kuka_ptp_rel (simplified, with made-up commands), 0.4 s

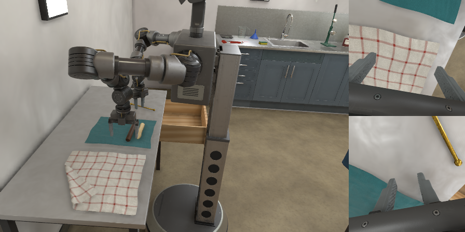R joints 87 32 -123 122 -61 -20 36, 385 -236 867, 0 0 -100, -66 -75 0, 39. L joints 100 27 -128 138 -60 -17 108, 345 221 942, 0 0 -100, -100 -7 0, 110. Torso joints 815. Base. Camera 6 1239 1631, 9 -87 -48, -99 -13 5

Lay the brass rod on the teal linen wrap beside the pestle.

R: PTP_REL {A1 0.50, A2 11.28, A3 -1.44, A4 -1.85, A5 2.08, A6 0.88, A7 -28.42}
L: PTP_REL {A1 -0.06, A2 0.07, A3 -0.02, A4 -0.06, A5 0.02, A6 -0.03, A7 -0.13}
